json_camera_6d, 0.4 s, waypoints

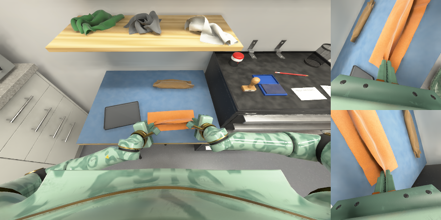R 155 57 590, -16 -23 96, 15 -97 -21, 3. L -71 82 575, 26 -25 93, 27 95 18, 2. Base. Head 0 58. Camera 1382, 0 -53 -85
{"right": {"position": [0.155, 0.057, 0.590], "rotation": [-0.976, -0.107, -0.188, 0.147, -0.966, -0.212], "gripper": 0.003}, "left": {"position": [-0.071, 0.082, 0.575], "rotation": [0.927, -0.204, -0.315, 0.270, 0.945, 0.182], "gripper": 0.002}, "base": [0.000, 0.000, 0.000], "head": [-0.001, 1.013]}

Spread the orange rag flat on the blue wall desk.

{"right": {"position": [0.155, 0.056, 0.586], "rotation": [-0.976, -0.110, -0.186, 0.146, -0.970, -0.193], "gripper": 0.032}, "left": {"position": [-0.070, 0.079, 0.569], "rotation": [0.930, -0.196, -0.311, 0.258, 0.950, 0.173], "gripper": 0.032}, "base": [0.000, 0.000, 0.000], "head": [-0.001, 1.012]}
